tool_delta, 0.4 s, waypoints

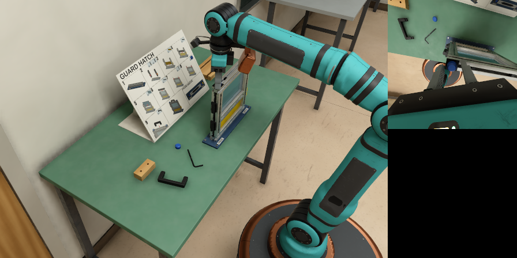R 84 693 978, 0 100 0, 13 0 99, 40. Camera 977, 0 68 73, 100 0 0

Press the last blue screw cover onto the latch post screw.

R527492478500500480506
